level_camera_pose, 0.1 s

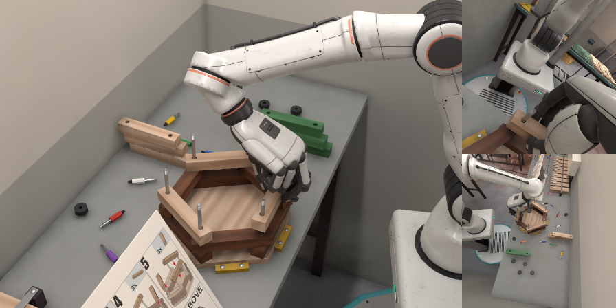R 99 844 868, 2 100 -3, 91 -3 -41, 23, tips 22 43 176, 33 88 178, 9 88 178, -14 60 80, -31 60 72. Base. Camera 969, 0 65 76, 100 0 0
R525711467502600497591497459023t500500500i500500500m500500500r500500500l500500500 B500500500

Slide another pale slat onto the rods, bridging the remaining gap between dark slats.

R525717467502600498591497459008t504536486i497480493m499481492l501500500
